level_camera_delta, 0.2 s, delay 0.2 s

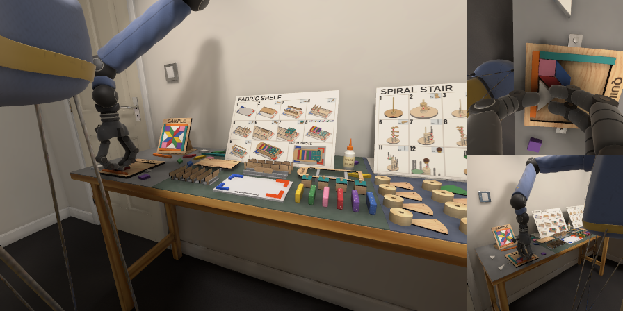R -449 230 767, 0 100 1, 42 -1 91, 13, tips 0 -20 159, 15 16 160, -15 16 160. Camera 254, -1 26 97, 100 5 0

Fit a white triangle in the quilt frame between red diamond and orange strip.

R498505498500501500487t500504497i500497498m500497498
